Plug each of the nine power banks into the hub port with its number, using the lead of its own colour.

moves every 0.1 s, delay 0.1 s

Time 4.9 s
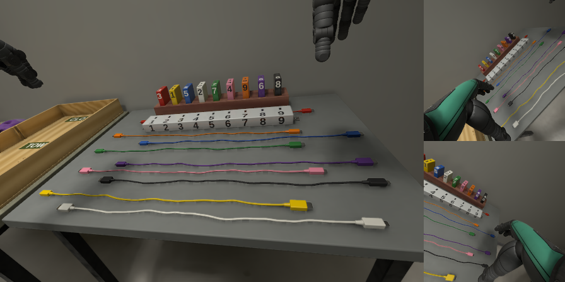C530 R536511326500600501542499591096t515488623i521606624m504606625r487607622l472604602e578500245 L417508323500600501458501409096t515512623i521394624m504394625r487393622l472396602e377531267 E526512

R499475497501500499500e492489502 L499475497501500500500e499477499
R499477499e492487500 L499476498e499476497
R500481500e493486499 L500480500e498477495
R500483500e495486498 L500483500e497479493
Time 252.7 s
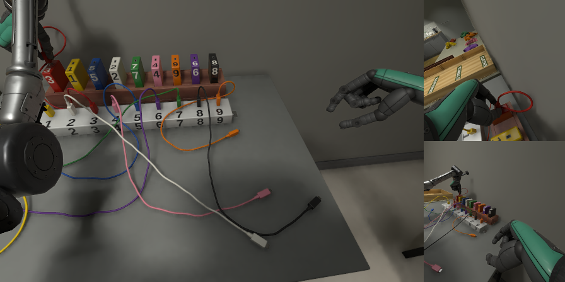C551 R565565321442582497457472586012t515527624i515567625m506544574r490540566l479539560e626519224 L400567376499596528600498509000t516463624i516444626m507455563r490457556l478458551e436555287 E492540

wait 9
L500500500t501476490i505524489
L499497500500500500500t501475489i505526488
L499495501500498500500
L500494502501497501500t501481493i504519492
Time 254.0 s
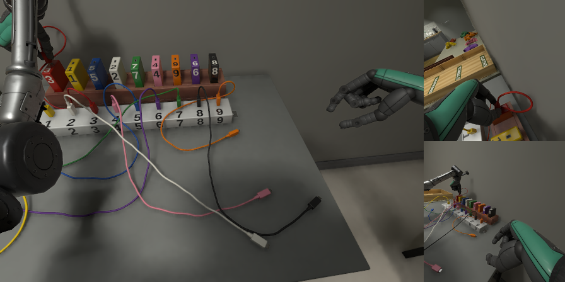C551 R565565321442582497457473586012t515527624i515567625m506544574r490540566l479539560e626518224 L400567376499596528600498510000t515463624i516444626m507455563r490457556l478458551e436554287 E492540

L501495504500496501500t500488496i502513495l500500499
L501497505500495501500
Lt506489497
L500499501
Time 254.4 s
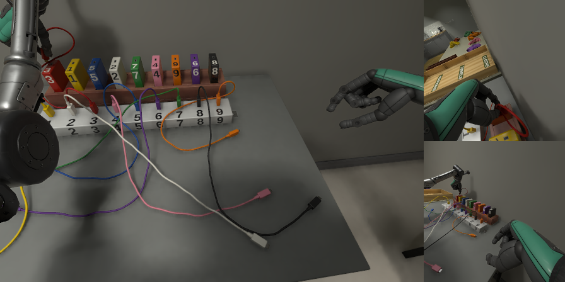C551 R565565321442582497457473586012t515527624i515567625m506544574r490540566l479539560e626518224 L400565378497596528599499516000t511463624i517444626m507455563r490457556l478458550e436550288 E492540

hold
hold
hold
hold
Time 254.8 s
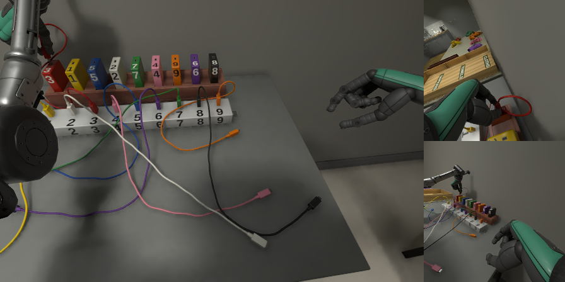C551 R565565321442582497457473586012t515527624i515567625m506544574r490540566l479539560e626518224 L400565378496596528599499516000t515464625i516444626m507455563r490457556l478458550e436549288 E492540

L500501500500501502500t503488496i502511496l500500501
L501503500501502504500t502488496i501510497
L501504500501502504500t502489496
L500504500501502504500i502510497
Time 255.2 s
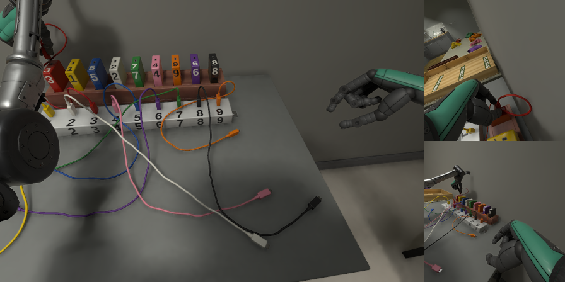C551 R565565321442582497457473586012t515527624i515567625m506544574r490540566l479539560e626519224 L400566378494596529599502514000t516463625i516443626m507455563r490457556l478458551e437552287 E492540

L499504500t501491497l501500500
L500505500500501501500
L500503498500502500500
L501503496499502500500t501492497
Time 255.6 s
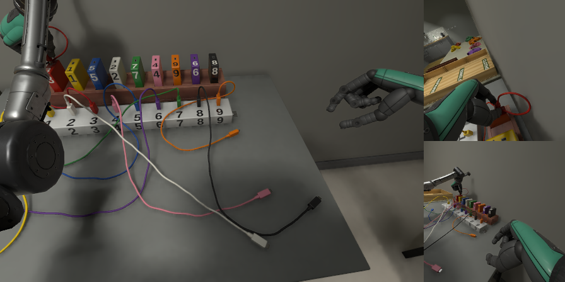C551 R565565321442582497457473586012t515527624i515567625m506544574r490540566l479539560e626518224 L400567378492595530599505512000t516463624i516443626m507455563r490457556l478458551e437555287 E492540

L500502495499502499500t501490497i501512496
L500502495498503499500t501488496i502514495
L500502495498503499500t501487495i502515494
L500502496498502499500t501485495i503517494
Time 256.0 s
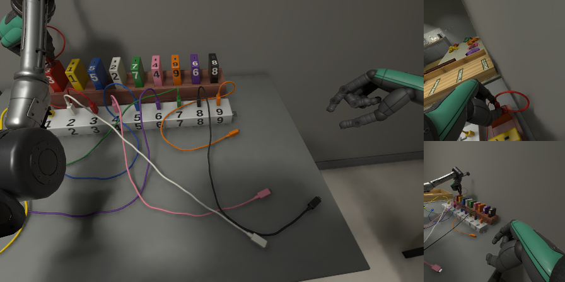C551 R565565321442582497457473586012t515527624i515567625m506544574r490540566l479539560e626519224 L400567376493595529599505509000t517463624i516443626m507455563r490457556l478458551e436557286 E492540

L500501497t500483494i502518493
Lt500482494i503518493
L500501501
L500502503t500483494
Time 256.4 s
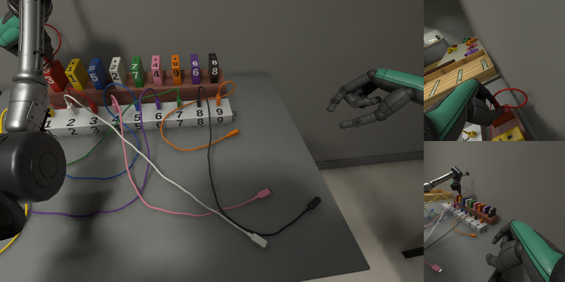C551 R565565321442582497457473586012t515527624i515567625m506544574r490540566l479539560e626519224 L400567375494596528600504507000t517463624i516443626m507455563r490457556l478458551e436558285 E492540

L500503502t500485494i502517493
L500504500t500490497i501512496
L500504499t500488496i501514495
Lt500486495i502515494
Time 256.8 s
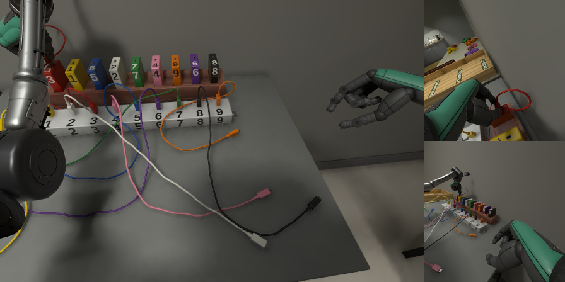C551 R565565321442582497457472586012t515527624i515567625m506544574r490540566l479539560e626519224 L400567376494596528600504507000t517463624i517443626m507455563r490457556l478458551e436557286 E492540

L500505499t500484494i502517493
Lt500483493i503519492
Lt500483494
hold
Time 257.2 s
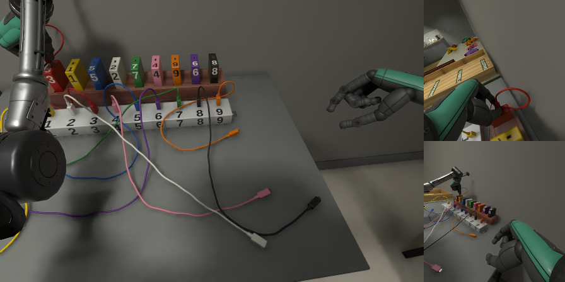C551 R565565321442582497457472586012t515527624i515567625m506544574r490540566l479539560e626519224 L400567376494596528600504507000t517462624i516443626m507455563r490457556l478458551e436558286 E492540

L500504500
Lt500481493i504521492
L500501500t501476490i505526488
L500498500500500500500t501475489
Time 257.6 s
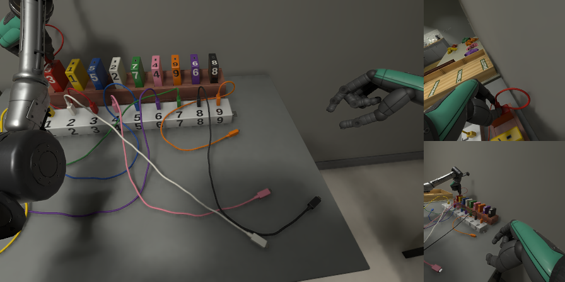C551 R565565321442582497457472586012t515527624i515567625m506544574r490540566l479539560e626519224 L400567376494596528600504507000t517462624i516443626m507455563r490457556l478458551e436557286 E492540

L500496500500499501500i505527487
L501495501500498502500t501478491i505524489
L501495503499497502500t500485495i502517493
L501496504499497503500t500489496i502513495
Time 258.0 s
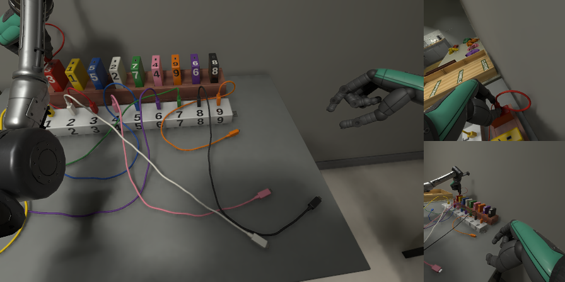C551 R565565321442582497457473586012t515527624i515567625m506544574r490540566l479539560e626518224 L400566376492596528599505509000t516462624i516444626m507455563r490457556l478458551e436556286 E492540

hold
L500499501500499501500t501488496
hold
hold
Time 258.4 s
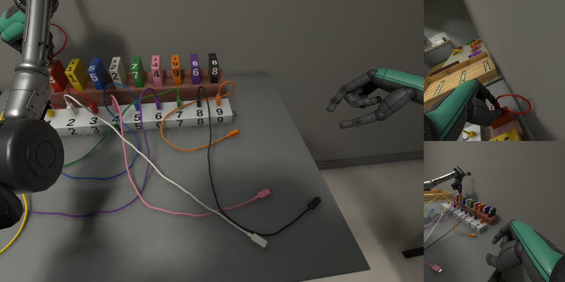C551 R565565321442582497457473586012t515527624i515567625m506544574r490540566l479539560e626518224 L400565377489596526599508512000t515463624i516444626m507455563r490457556l478458551e437553287 E492540

hold
L500502500500498498500
L500503500501497497500t502489496i502511496
L500504500t502490497
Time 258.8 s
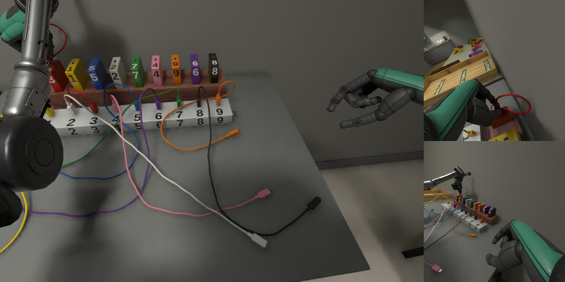C551 R565565321442582497457473586012t515527624i515567625m506544574r490540566l479539560e626518224 L400566377490596527599506514000t515463624i516444626m507455563r490457556l478458551e437552288 E492540

L500505500i502510497
L500504498500501499500
L500502496500503499500t501491497
L500502494500504499500t500490497i501511496
